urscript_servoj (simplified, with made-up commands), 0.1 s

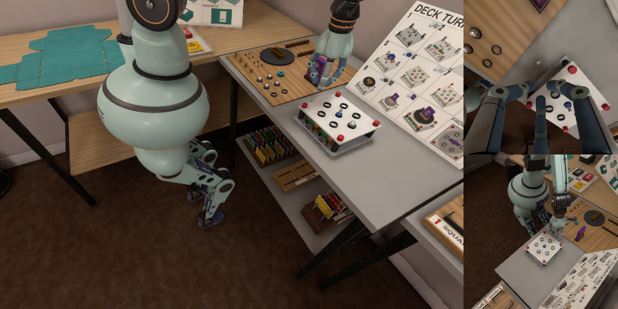R joints 31 22 116 6 35 41, 358 -225 903, 0 -2 -100, 23 -97 2, 23, tips 0 -19 146, 17 10 147, -17 10 147. Torso joints 263. Base. Camera -160 -632 1278, 30 56 -77, 89 -45 2
servoj([0.5325, 0.3815, 2.0180, 0.1077, 0.6079, 0.7220])
rq_move(214)
set_thumb([0.000, -0.019, 0.146])
set_index([0.017, 0.010, 0.147])
set_middle([-0.017, 0.010, 0.147])
set_torso([0.263])
set_base([0.000, 0.000, 0.0000])

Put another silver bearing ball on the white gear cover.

servoj([0.4894, 0.4377, 2.0181, 0.1053, 0.5466, 0.9155])
set_middle([-0.018, 0.010, 0.147])
